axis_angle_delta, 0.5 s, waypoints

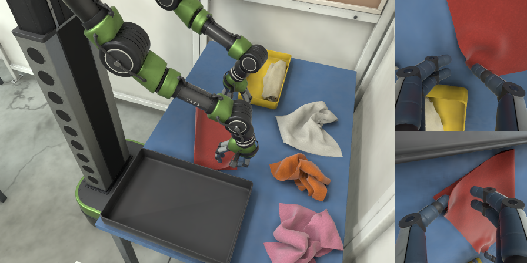R 543 -108 29, -38 7 -92, -93 0 38, 29, tips 0 -25 146, 12 22 146, -12 22 146. L 497 141 40, 14 0 -99, -99 4 -14, 31, tips 0 25 145, 12 -23 147, -12 -23 146. Base. Camera 678 -722 892, -24 61 -75, 93 37 0

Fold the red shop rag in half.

right position: 0.5 1.0 8.4; rotation: 0.00 -0.99 -0.10 14.0; gripper: 2.7; thumb: 0.0 0.2 -0.1; index: 0.0 0.0 0.0; middle: 0.0 0.1 0.1
left position: 0.1 0.9 7.3; rotation: -0.08 -1.00 -0.05 6.6; gripper: 3.1; thumb: 0.0 0.0 0.0; index: 0.0 0.0 0.0; middle: 0.0 -0.1 0.0
base: 0.0 0.0 0.0
